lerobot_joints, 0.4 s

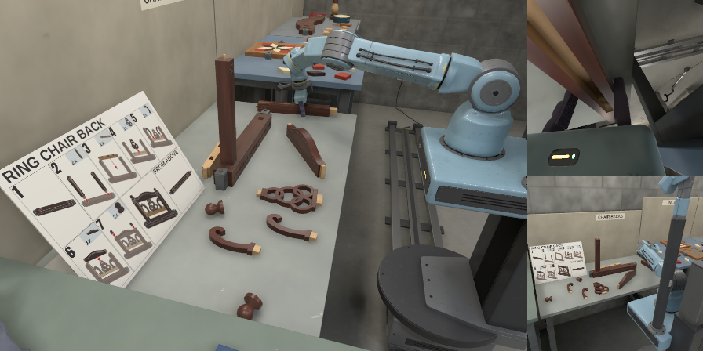R joints 6 82 -60 63 29 75 98, 596 -368 25, -19 -19 -96, 10 -98 17, 54. Torso joints 466. Base. Camera 385 1045 573, 22 -82 -53, -96 -27 1
{"j1.pos": 6.3, "j2.pos": 81.5, "j3.pos": -59.6, "j4.pos": 62.8, "j5.pos": 29.4, "j6.pos": 75.5, "j7.pos": 98.5, "grip.pos": 75, "t1.pos": 465.7, "forward.pos": 0.0, "left.pos": 0.0, "turn_left.pos": 0.0}

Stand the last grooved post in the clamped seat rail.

{"j1.pos": 6.3, "j2.pos": 81.5, "j3.pos": -59.6, "j4.pos": 62.7, "j5.pos": 29.4, "j6.pos": 75.6, "j7.pos": 98.4, "grip.pos": 19, "t1.pos": 465.6, "forward.pos": 0.0, "left.pos": 0.0, "turn_left.pos": 0.0}
